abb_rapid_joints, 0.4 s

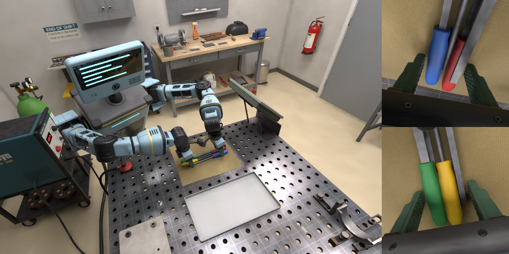R joints 133 -7 -104 66 -70 69 0, 533 137 22, 1 21 -98, 93 -35 -6, 63. L joints 131 41 -101 86 86 -90 -67, 600 299 24, 7 19 -98, -93 35 0, 57. Torso joints 329. Base. Camera 1079 -278 807, -60 49 -63, 68 73 -8
T_ROB_R: MoveAbsJ [133.0,-6.9,-103.6,65.8,-70.4,69.5,0.3], vmax, fine, tool0;
T_ROB_R: g_MoveTo 62.7;
T_ROB_L: MoveAbsJ [131.3,41.4,-100.8,86.2,86.4,-90.3,-66.6], vmax, fine, tool0;
T_ROB_L: g_MoveTo 57.5;
Set_torso [328.7];
Set_base [0.0,0.0,0.0];

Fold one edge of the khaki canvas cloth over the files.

T_ROB_R: MoveAbsJ [135.2,-5.6,-102.0,66.7,-69.2,71.6,0.1], vmax, fine, tool0;
T_ROB_L: MoveAbsJ [133.2,40.9,-99.4,86.0,87.7,-93.1,-66.6], vmax, fine, tool0;
Set_base [0.1,0.2,0.0];
